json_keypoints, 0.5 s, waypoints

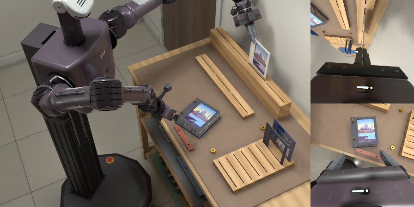R 384 102 153, 25 51 -83, 94 -31 9, 110. L 587 556 270, 54 -46 -71, 65 76 0, 2. Base. Camera 874 -925 1498, -32 59 -74, 90 42 -6
{"right": {"points": [353.9, 41.6, 252.3, 322.5, 122.7, 147.1, 445.3, 81.8, 159.2]}, "left": {"points": [522.5, 610.7, 355.1, 594.1, 564.3, 269.9, 579.7, 547.4, 269.9]}, "base": [0.0, 0.0, 0.000]}

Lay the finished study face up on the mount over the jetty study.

{"right": {"points": [353.7, 41.4, 252.4, 322.4, 122.5, 147.2, 445.2, 81.6, 159.4]}, "left": {"points": [497.4, 579.3, 345.3, 560.0, 513.7, 266.1, 548.5, 498.2, 272.4]}, "base": [0.1, 0.0, 0.000]}
